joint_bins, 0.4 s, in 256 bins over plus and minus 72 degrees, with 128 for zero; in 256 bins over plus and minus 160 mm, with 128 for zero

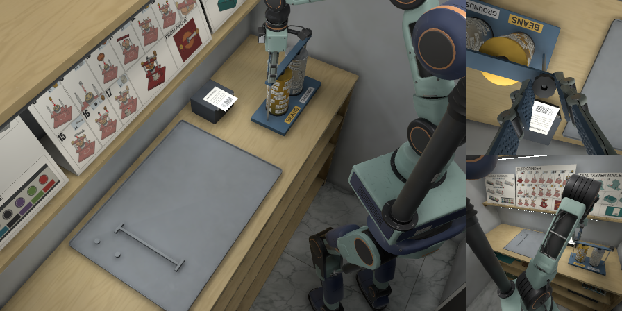R joints -5 31 28 92 -16 61 -31, 499 226 254, 0 0 -100, -93 37 0, 30. Torso joints 387. Base. Camera -438 731 1252, 55 -22 -81, -37 -93 0

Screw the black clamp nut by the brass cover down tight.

114 125 109 128 138 127 206 48 128 128 128 128
